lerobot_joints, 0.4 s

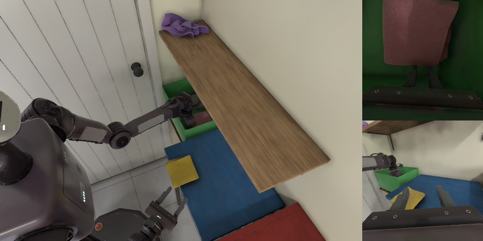R joints 41 55 -118 124 65 -10 33, 399 -61 938, 84 54 -9, 54 -84 0, 64. L joints 34 3 17 53 7 -85 -23, 614 326 763, 7 -10 -99, 0 -100 10, 24. Torso joints 749. Base. Camera 335 -364 1800, 20 58 -79, 93 -38 -5
{"right_j1.pos": 41.5, "right_j2.pos": 55.1, "right_j3.pos": -118.3, "right_j4.pos": 124.1, "right_j5.pos": 64.7, "right_j6.pos": -10.4, "right_j7.pos": 33.2, "right_grip.pos": 58, "left_j1.pos": 34.2, "left_j2.pos": 2.8, "left_j3.pos": 17.0, "left_j4.pos": 53.3, "left_j5.pos": 7.0, "left_j6.pos": -84.5, "left_j7.pos": -22.7, "left_grip.pos": 22, "t1.pos": 748.9, "forward.pos": 0.0, "left.pos": 0.0, "turn_left.pos": 0.0}

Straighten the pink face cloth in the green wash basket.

{"right_j1.pos": 41.5, "right_j2.pos": 55.1, "right_j3.pos": -118.3, "right_j4.pos": 124.1, "right_j5.pos": 64.7, "right_j6.pos": -10.4, "right_j7.pos": 33.2, "right_grip.pos": 58, "left_j1.pos": 35.0, "left_j2.pos": 3.1, "left_j3.pos": 17.7, "left_j4.pos": 50.7, "left_j5.pos": 6.6, "left_j6.pos": -83.5, "left_j7.pos": -22.8, "left_grip.pos": 22, "t1.pos": 748.9, "forward.pos": 0.0, "left.pos": 0.0, "turn_left.pos": 0.0}
